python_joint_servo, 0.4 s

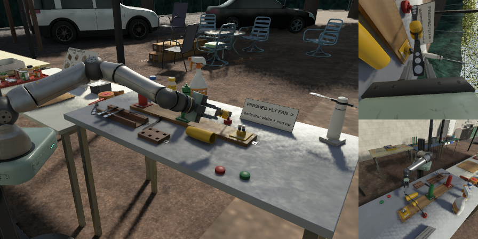R joints -41 72 -73 83 140 52 -8, 839 97 135, 88 29 -39, 32 26 91, 28. Torso joints 501. Base. Camera 684 -920 566, 1 91 -41, 100 -1 0
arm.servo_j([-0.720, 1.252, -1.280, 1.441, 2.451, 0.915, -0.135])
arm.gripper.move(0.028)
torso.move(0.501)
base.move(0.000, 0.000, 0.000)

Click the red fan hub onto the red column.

arm.servo_j([-0.799, 1.234, -1.280, 1.579, 2.525, 0.952, -0.209])
arm.gripper.move(0.019)
